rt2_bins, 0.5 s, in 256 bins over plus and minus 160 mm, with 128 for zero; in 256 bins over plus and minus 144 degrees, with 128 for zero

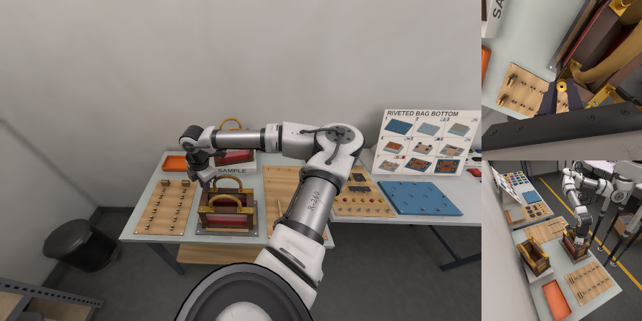R 636 154 147, 1 0 -100, -69 -72 -1, 18. Base. Camera 252 3 666, 72 3 -70, 4 -100 0

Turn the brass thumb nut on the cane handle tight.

0 128 128 128 128 128 116 179 128 128 128
